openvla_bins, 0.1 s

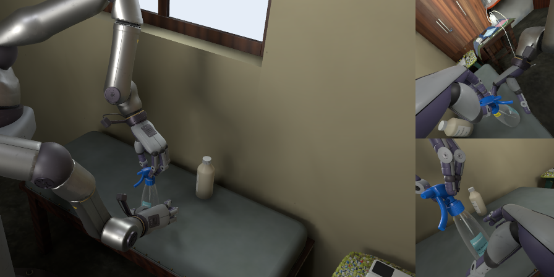R -180 221 1345, -30 2 95, 95 -11 30, 106, tips 17 -13 136, 28 114 137, 5 116 138, -18 116 134. L -175 97 1290, -6 84 53, -80 -36 47, 15, tips 13 -34 136, 23 -63 138, 5 -68 138, -13 -60 133. Camera 989, 7 -84 -53

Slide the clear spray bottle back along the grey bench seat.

132 130 118 128 128 128 255 128 128 128 128 128 128 128 128 128 128 128 128 128 128 128 128 128 128 0 128 128 128 128 128 128 128 128 128 128 128 128
